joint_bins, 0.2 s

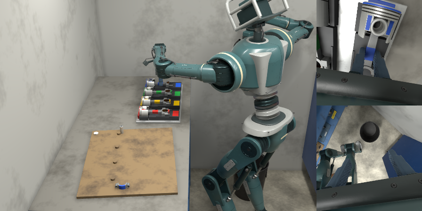R joints 113 92 -93 130 102 -106 40, 292 -370 183, 0 -1 -100, 0 -100 1, 80. L joints 82 15 -85 59 82 -88 84, 582 94 47, 0 0 -100, 64 -77 0, 19. Torso joints 389. Base. Camera -884 1530 1025, 63 -61 -48, -71 -71 -4

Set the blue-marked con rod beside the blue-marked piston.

128 128 128 128 128 128 128 186 127 129 129 128 129 129 127 81 128 128 128 128
